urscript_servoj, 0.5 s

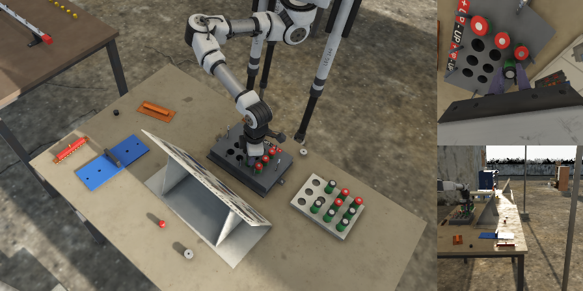R joints 51 99 -96 112 -83 81 -60, 700 39 881, 0 0 -100, 87 50 0, 25. Torso joints 624. Base. Camera 1340 180 1839, -54 -22 -81, -42 91 3
servoj([0.8824, 1.7342, -1.6818, 1.9511, -1.4566, 1.4088, -1.0438])
rq_move(198)
set_torso([0.624])
set_base([0.000, 0.000, 0.0000])

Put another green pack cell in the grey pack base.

servoj([0.8789, 1.7184, -1.7040, 1.9508, -1.4798, 1.3938, -1.0403])
rq_move(255)
set_base([0.000, 0.000, 0.0003])
